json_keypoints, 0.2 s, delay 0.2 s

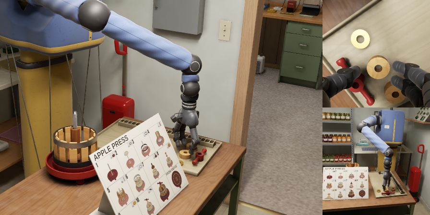R 886 -44 61, 0 1 -100, -94 35 0, 58, tips 0 -41 176, 15 39 178, -15 39 178. Camera 1908 -1496 948, -58 72 -37, 77 64 5
{"arm": {"points": [885.7, -44.9, 180.7, 922.1, -57.7, 60.6, 849.4, -30.8, 60.7], "thumb": [0.0, -40.6, 176.1], "index": [15.2, 39.4, 178.2], "middle": [-15.2, 39.5, 178.3]}}

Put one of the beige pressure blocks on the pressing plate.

{"arm": {"points": [882.8, -42.5, 152.8, 919.6, -56.2, 33.0, 847.5, -28.2, 32.6], "thumb": [0.0, -40.7, 176.0], "index": [15.2, 38.9, 178.3], "middle": [-15.2, 40.0, 178.2]}}
